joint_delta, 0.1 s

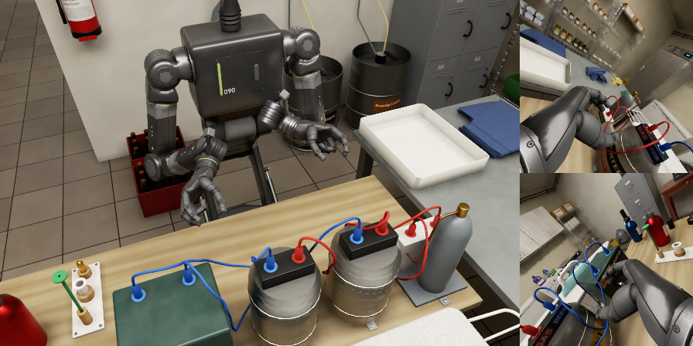R joints 5 13 -24 133 -45 -76 126, 468 -217 272, 95 20 -24, 21 -98 0, 52, tips 15 13 124, 24 80 125, 6 80 125, -10 40 66, -21 39 60. L joints 17 6 -50 134 -69 -107 126, 408 150 307, 97 0 -24, 0 -100 0, 51, tips 15 -14 124, 24 -80 125, 6 -80 125, -10 -40 66, -22 -39 59. Torso joints 307. Base. Camera 1150 -304 1002, -71 23 -67, 34 94 -3

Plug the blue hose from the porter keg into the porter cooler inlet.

done
